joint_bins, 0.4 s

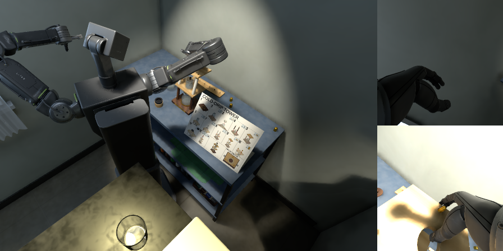R joints 35 130 -62 126 64 -55 99, 270 -581 1068, -1 1 -100, 28 -96 -1, 63, tips 6 6 105, 20 82 105, 5 82 105, -8 34 56, -18 33 50. L joints 146 34 -122 119 73 -70 94, 520 119 1262, 32 6 -95, -93 -15 -32, 33, tips 12 -17 105, 20 -62 106, 6 -62 105, -9 -34 55, -18 -33 50. Torso joints 783. Base. Camera -721 73 1952, 53 -33 -78, -47 -88 4

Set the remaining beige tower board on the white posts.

128 129 128 128 128 129 126 227 131 122 127 128 128 128 128 128 128 128 128 128 128 128 128 128 128 128 128 128 128 128 102 128 128 128 128 128 128 128 128 128 128 128 128 128 128 128 128 128 128 128
